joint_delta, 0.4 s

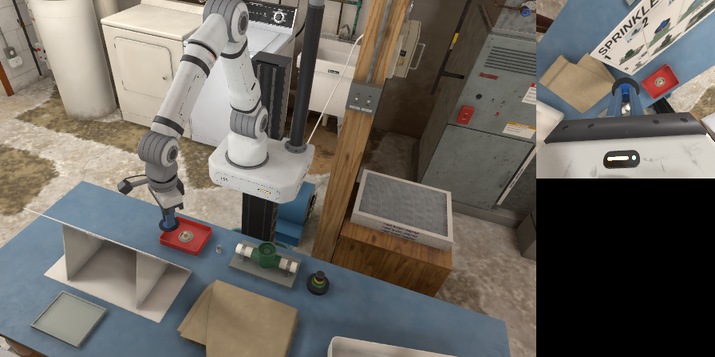R joints 3 18 110 0 51 32, 535 -27 309, 1 -1 -100, -57 -82 0, 13. Torso joints 611. Base. Camera 1064 395 1013, -73 -22 -65, -35 94 7

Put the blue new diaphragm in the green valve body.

R392489632506381454487 B500500500
